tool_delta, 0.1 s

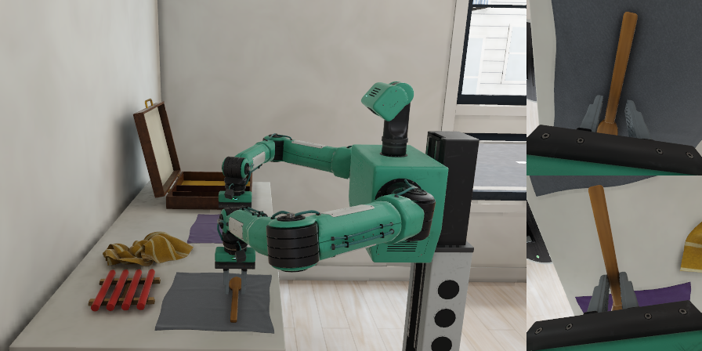R -87 581 1520, -1 100 -1, -100 -1 -1, 17. L -69 652 1211, -1 100 0, -100 -1 -2, 35. Base. Camera 686, 0 25 97, 100 -2 0

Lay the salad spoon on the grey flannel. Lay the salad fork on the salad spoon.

R527497501500500500495 L511500473 B500500500
